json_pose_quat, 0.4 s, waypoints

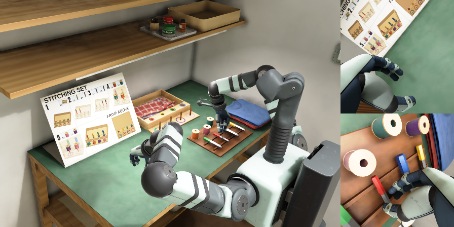R 433 -284 59, -36 39 -85, 1 -91 -42, 17, tips 13 25 104, 20 54 105, 5 54 105, -8 34 56. L 437 241 130, 0 0 -100, -100 -1 0, 40, tips 12 -14 104, 20 -66 105, 6 -66 105, -8 -34 56. Base. Camera -282 959 976, 55 -66 -51, -74 -67 7
{"right": {"position": [0.433, -0.284, 0.059], "rotation": [0.209, -0.961, -0.044, 0.177], "gripper": 0.017, "thumb": [0.013, 0.025, 0.104], "index": [0.020, 0.054, 0.105], "middle": [0.005, 0.054, 0.105], "ring": [-0.008, 0.034, 0.056]}, "left": {"position": [0.437, 0.241, 0.130], "rotation": [0.000, 0.709, -0.705, 0.001], "gripper": 0.040, "thumb": [0.012, -0.014, 0.104], "index": [0.020, -0.066, 0.105], "middle": [0.006, -0.066, 0.105], "ring": [-0.008, -0.034, 0.056]}, "base": [0.000, 0.000, 0.000]}

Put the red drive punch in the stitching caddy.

{"right": {"position": [0.429, -0.287, 0.024], "rotation": [0.208, -0.961, -0.046, 0.177], "gripper": 0.016, "index": [0.020, 0.054, 0.106], "ring": [-0.008, 0.034, 0.055]}, "left": {"position": [0.438, 0.241, 0.130], "rotation": [0.001, 0.709, -0.705, 0.000], "thumb": [0.012, -0.013, 0.104], "middle": [0.005, -0.066, 0.105]}}
